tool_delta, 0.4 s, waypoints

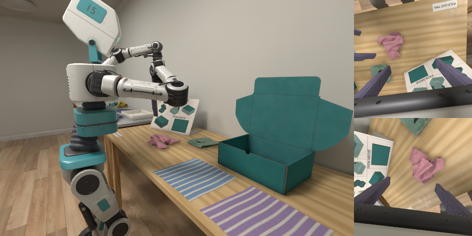R -98 156 1084, 0 88 47, -36 44 -82, 128. L -133 25 1294, 0 100 0, -54 0 84, 128. Base. Camera 405, 0 20 98, 100 0 0

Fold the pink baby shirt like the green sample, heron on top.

R486532518484503499500 L500500500 B500500500
